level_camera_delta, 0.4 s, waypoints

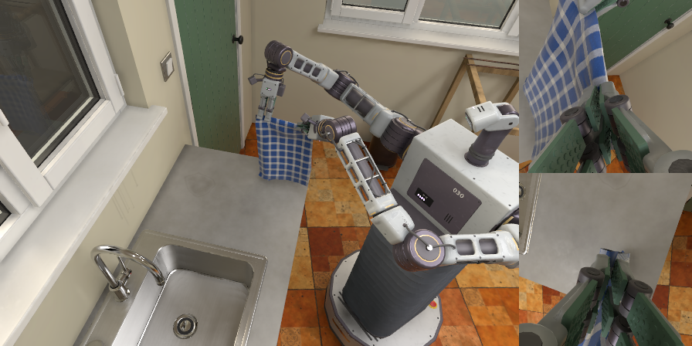R 26 835 1028, -19 95 -24, 25 28 93, 5. L 170 832 957, -34 60 73, 18 -72 67, 3. Camera 2090, 1 75 66, 100 -1 0

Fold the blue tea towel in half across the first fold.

R499500499500500500499 L501500499500500500499
